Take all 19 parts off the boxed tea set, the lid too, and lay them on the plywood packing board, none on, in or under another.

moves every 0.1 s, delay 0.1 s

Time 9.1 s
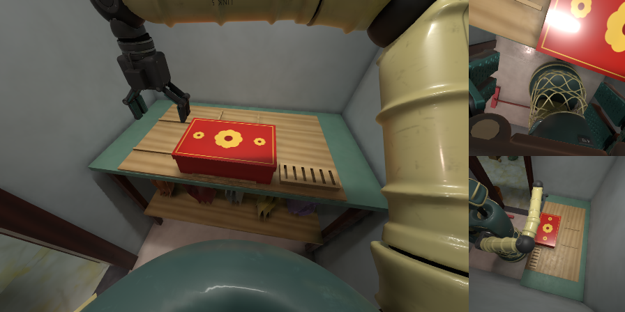C546 R455556346500600500599500489112e575500340 E506547

hold
R500498500
R500494500e500495500
R500489500e500489500
R500485500e500483500
R500481500e500480500
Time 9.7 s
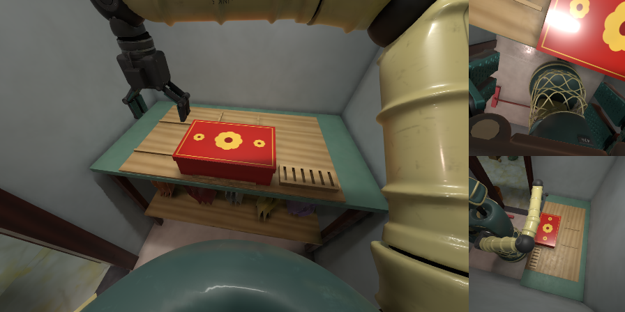C546 R455555346500600500599500489112e575500340 E506547

R500476500e500478500
R499473499e499477499
R499475499e499478499
R500480500e500480500
R500481500e500480500
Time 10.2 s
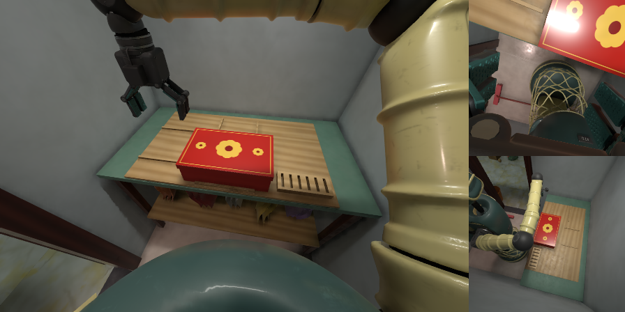C546 R455554346500600500599500489112e575500340 E506547

R500480500e500480500
R500479500e500480500
R500480500e500480500
R500480500e500480500
R500481500e500480500
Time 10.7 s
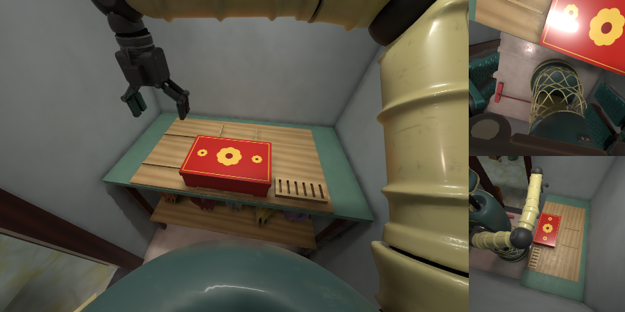C546 R455554346500600500599500489112e575500339 E506547

R500480500e500480500
R500480500e500480500
R500480500e500480500
R500480499e500480500
R500480499e500480500
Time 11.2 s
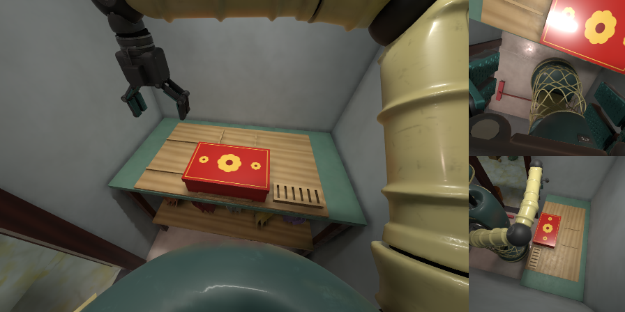C546 R455554346500600500599500489112e575501339 E506547

R500480500e500480500
R500480500e500480500
R499481500e500480500
R499482500e500481501
R500485500e500482502
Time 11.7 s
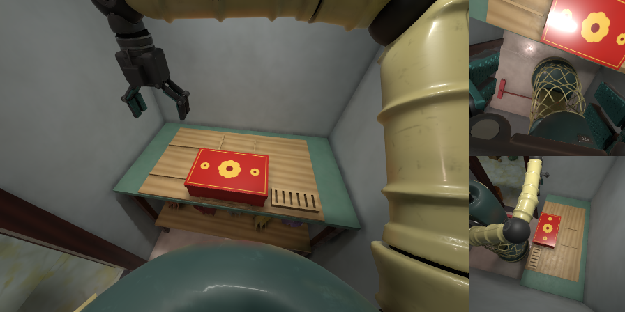C546 R455554346500600500599500489112e575500340 E506547

R500490500e500487501
Re500494500
hold
hold
hold
B498500506
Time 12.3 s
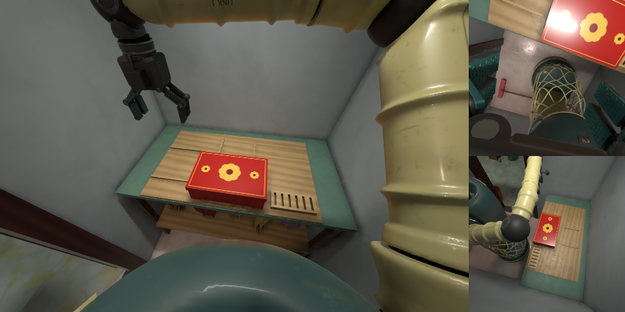C546 R455556346500600500599500489112e575500340 E506547

B495500518
R499499499 B491500533
R497499498 B488499546
B485499557
B482499564
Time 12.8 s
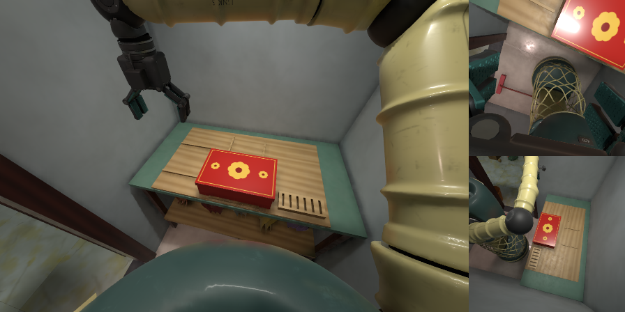C546 R455556346500600500599500489112e572500340 E506547

B481499569
B481499571
R499500500 B481499569
B482499564
B485499556
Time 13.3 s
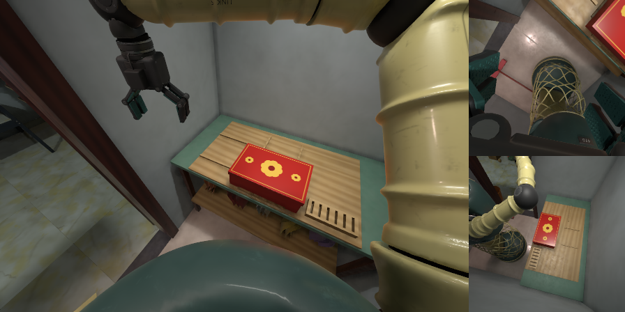C546 R455556346500600500599500489112e575500340 E506547

R501499500 B488499545
B491500531
R502500501 B495500516
hold
R502500501
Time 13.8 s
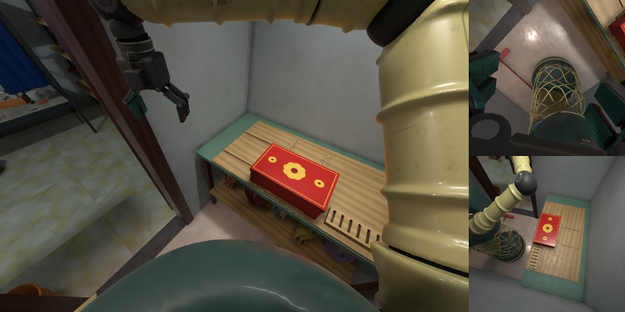C546 R455556346500600500599500489112e575500340 E506547

hold
hold
hold
R500500500
R500502501
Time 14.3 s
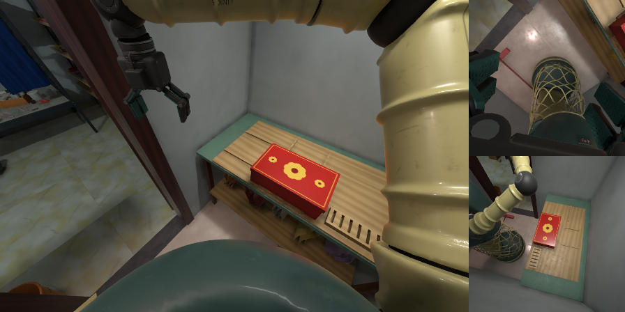C546 R455556346500600500599500489112e575500340 E506547

R498506502501501501500e500497498
R497510503502502501500e500493495
R498514504503502501500e500492494
R497518505504502502500e500491494
R498521507504502503500e501489492
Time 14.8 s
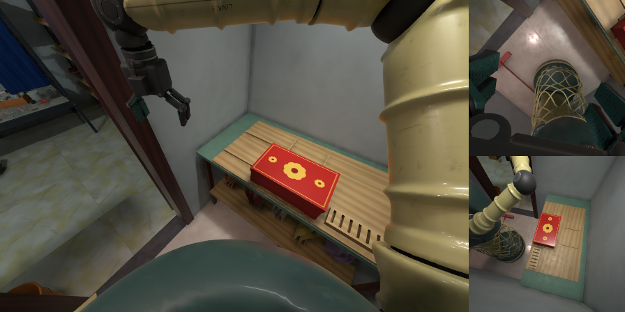C546 R454561348498600504599502487112e575497338 E506547

R499524509505503503500e501486490
R500526510506503504500e501485489
R502528512506503505500e501484487
R506530514506503505500e501483485
R509530515506503505500e501481484
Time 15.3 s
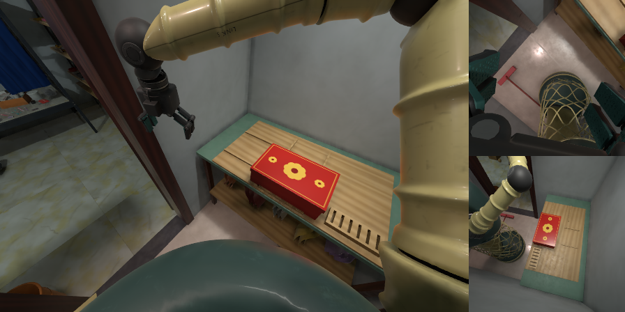C546 R454576354492599514598510482112e575489331 E506547

R513530515506503506500e502480483
R517530516506503506500e502479481
R521528516506503507500e502479479
R525526515506502507500e502479478
R529523514505502507500e502479477
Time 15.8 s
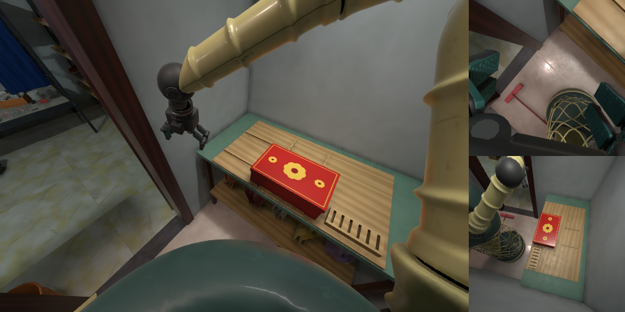C546 R462591362483596524595522479112e575480323 E506547

R531520512504503508500e501479476
R534517509504502508500e501479475
R536514506503502508500e501480475
R536510504502502508500e501481475
R536507501502502508500e501483475
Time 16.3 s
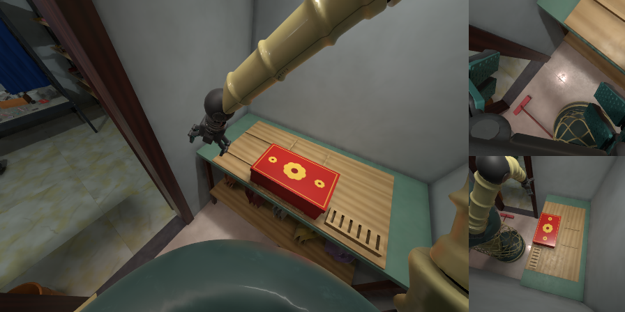C546 R479602368470590532589538477112e576469310 E506547

R536504499501502508500e501484475
R535501496500502508500
R533498494500503508500
R531497493500503508500e496485476
R528495491500502508500e495486478
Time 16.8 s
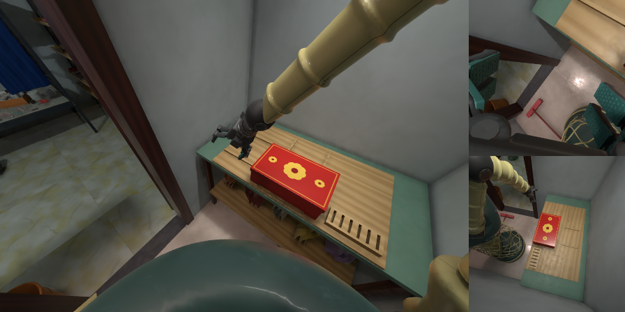C546 R501604367455582535580555474112e577459294 E506547

R524494489500501508500e501490481
R522494491500502507500e502492483
R520494491500502506500e502493485
R515494491499501505500e501494487
R511494493499501504500e500495489
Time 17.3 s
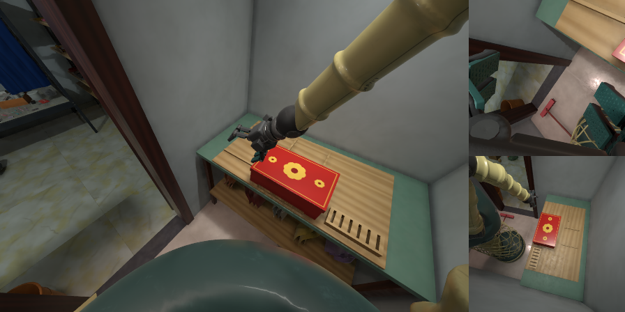C546 R513600362445575537570565472112e578455285 E506547

R509496495500501503500e500497492
R507497496500501503500e500498495
hold
R500499499
R499500500
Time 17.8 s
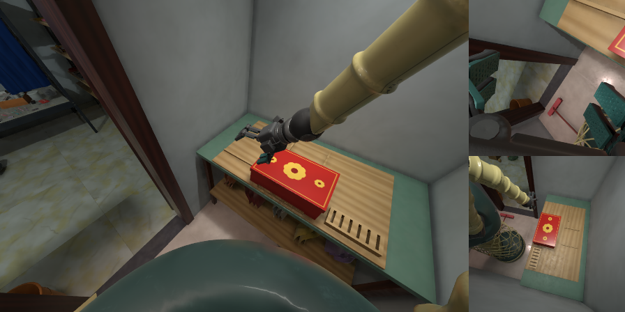C546 R517598359442572537566569470112e578453282 E506547

hold
hold
hold
R501500501
R506502503500500501500e503502503
R513505506500500502500e505504507
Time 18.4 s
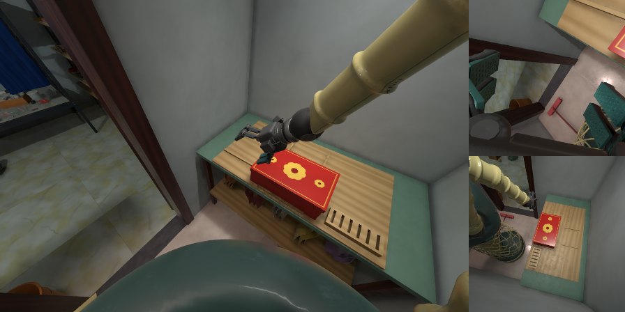C546 R518598360442572537566569470112e579453283 E506547

R519507508500501503500e507506510
R525509510501501504500e510507513
R532512510501501505500e512510516
R539515511501502506500e513512518
R545517510501502506500e515514519
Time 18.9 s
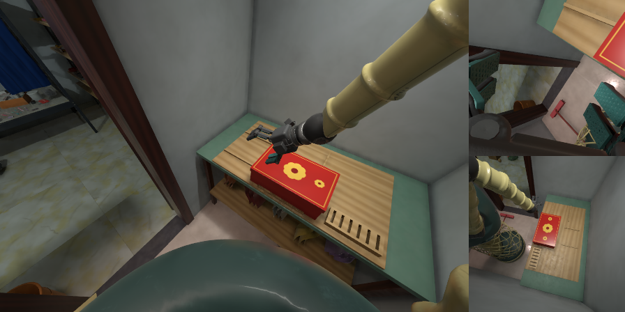C546 R530603364437568538561573470112e583457289 E506547

R550519507501503505500e516515520
R555520502501503505500e517516522
R559521498502503505500e518518522
R562522494502503505500e519521522
R564522488502503504500e518522521
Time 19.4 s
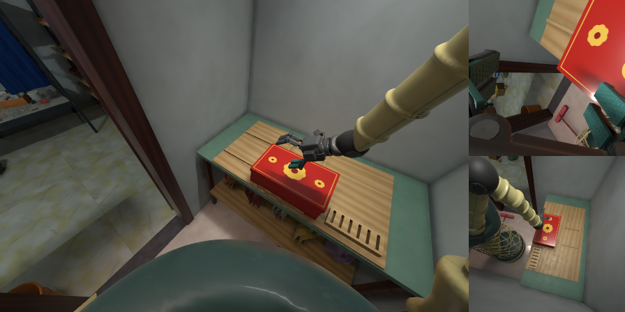C546 R562615366432558544550581470112e595469303 E506547

R564520483502503503500e518521520
R562518478501503503500e518522519
R560516474501503503500e517522518
R557514471501503502500e515521516
R552510470501503501500e514520514
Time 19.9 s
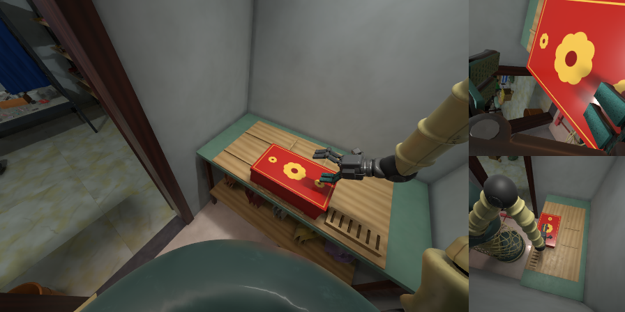C546 R597625354430552549543585470112e605480312 E506547

R545507470501503501500e513518512
R539504472e511516511
R533502475500501501500e509514509
R526501479500501500500e507512507
R519501483500501500500e505509505
